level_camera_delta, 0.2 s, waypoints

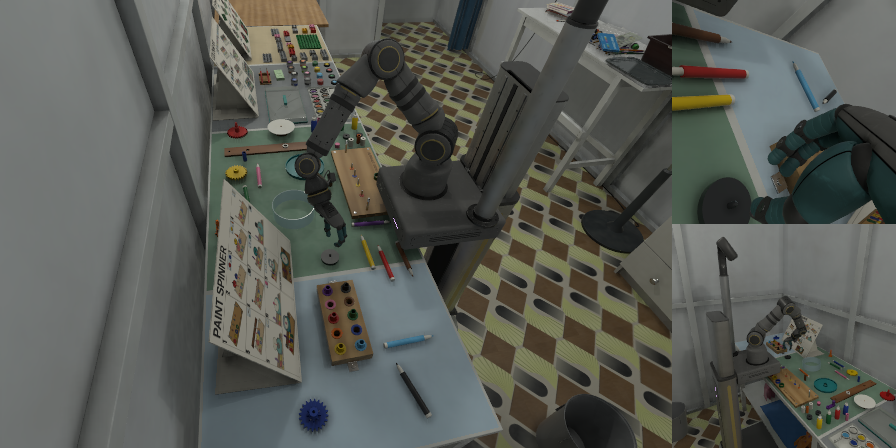R 31 769 643, -2 100 -8, 64 -5 -77, 28, tips 12 19 104, 20 60 106, 6 60 105. Base. Camera 858, 4 74 67, 100 -5 0

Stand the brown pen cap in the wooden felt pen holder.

R499499570502522498501t500499500i500500500m500500500 B500500500
